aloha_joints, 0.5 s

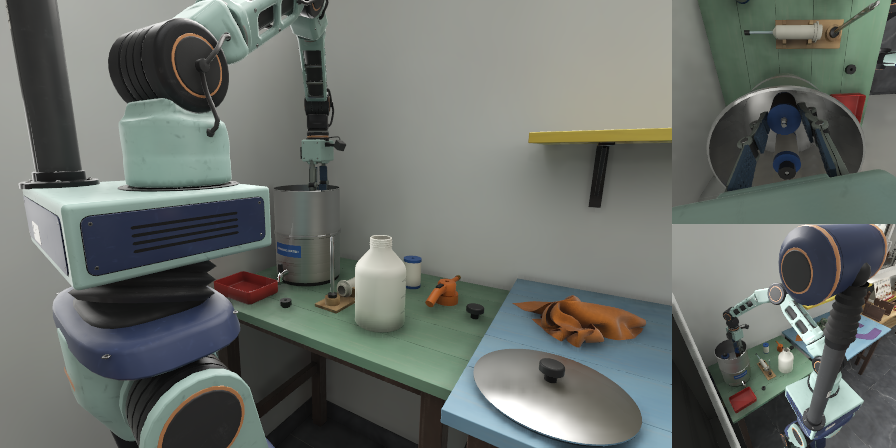R joints -13 51 25 79 -23 55 -68, 551 279 237, 0 0 -100, -94 -35 0, 49. Torso joints 434. Base. Camera -176 -486 388, 71 68 -20, 69 -72 -1
[-0.224, 0.885, 0.430, 1.385, -0.403, 0.954, -1.180, 0.35, 0.434, 0.000, 0.000, 0.000]

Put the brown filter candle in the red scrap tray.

[-0.209, 0.805, 0.458, 1.355, -0.371, 1.061, -1.204, 0.29, 0.434, 0.000, 0.000, 0.000]
